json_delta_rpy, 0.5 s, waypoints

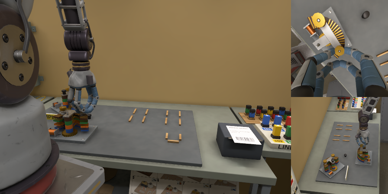R 634 170 114, -1 0 -100, 96 -26 -1, 18, tips 17 -16 146, 18 18 147, -18 5 142, -18 -5 142. Base. Camera 84 -312 388, 87 38 -31, 40 -92 1

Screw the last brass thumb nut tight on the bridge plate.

{"arm": {"position": {"x": -1.3, "y": 0.4, "z": 0.2}, "rotation": {"roll": -0.1, "pitch": 0.0, "yaw": -7.6}, "grip": 0.02, "thumb": {"thumb_x": 2.0, "thumb_y": 28.0, "thumb_z": -14.0}, "index": {"index_x": -1.0, "index_y": -40.0, "index_z": -23.0}, "middle": {"middle_x": 0.0, "middle_y": -24.4, "middle_z": -15.4}, "ring": {"ring_x": 0.0, "ring_y": 24.4, "ring_z": -15.3}}, "base": {"forward": 0.0, "left": 0.1, "turn_left": 0.0}}
